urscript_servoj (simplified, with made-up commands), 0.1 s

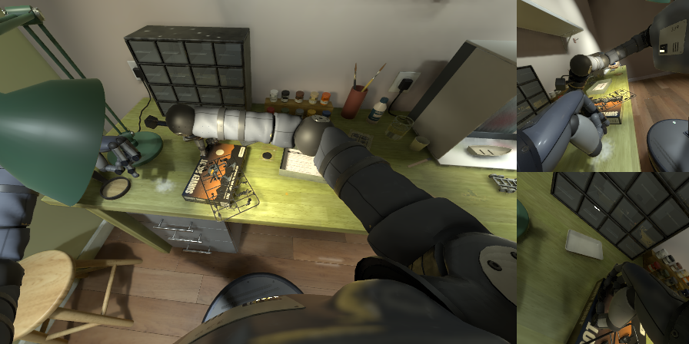R joints 79 5 -81 80 41 -98 91, 604 33 32, 0 0 -100, 93 -37 0, 21, tips 17 22 106, 17 72 108, 6 43 74, -10 40 66, -21 40 59. L joints 50 41 -26 77 122 -104 -47, 479 219 110, -41 -42 -81, -6 90 -43, 0, tips 21 -44 80, 17 -47 124, 6 -43 74, -10 -40 66, -22 -39 60. Torso joints 512. Camera 123 -20 467, 60 -17 -78, -27 -96 0
right: servoj([1.3759, 0.0856, -1.4152, 1.3920, 0.7083, -1.7024, 1.5837])
right: rq_move(200)
right: set_thumb([0.017, 0.022, 0.106])
right: set_index([0.017, 0.072, 0.108])
right: set_middle([0.006, 0.043, 0.074])
right: set_ring([-0.010, 0.040, 0.066])
right: set_little([-0.021, 0.040, 0.059])
left: servoj([0.8716, 0.7145, -0.4601, 1.3482, 2.1259, -1.8238, -0.8119])
left: rq_move(255)
left: set_thumb([0.021, -0.044, 0.080])
left: set_index([0.017, -0.047, 0.124])
left: set_middle([0.006, -0.043, 0.074])
left: set_ring([-0.010, -0.040, 0.066])
left: set_little([-0.022, -0.039, 0.060])
set_torso([0.512])

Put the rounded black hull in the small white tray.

right: servoj([1.3731, 0.0854, -1.4166, 1.3910, 0.7057, -1.6998, 1.5843])
right: rq_move(199)
right: set_middle([0.006, 0.043, 0.075])
right: set_ring([-0.010, 0.041, 0.066])
right: set_little([-0.021, 0.040, 0.060])
left: set_ring([-0.010, -0.040, 0.067])
